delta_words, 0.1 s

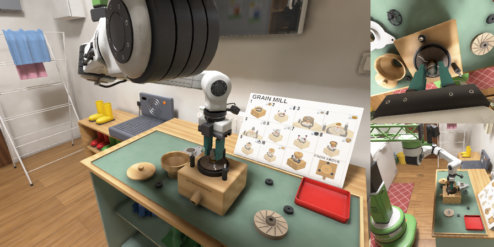R 84 352 587, 0 100 0, 71 0 -70, 33. Camera 516, -1 38 92, 100 3 0

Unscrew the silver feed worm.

R right 0 tipaway 0 close 17
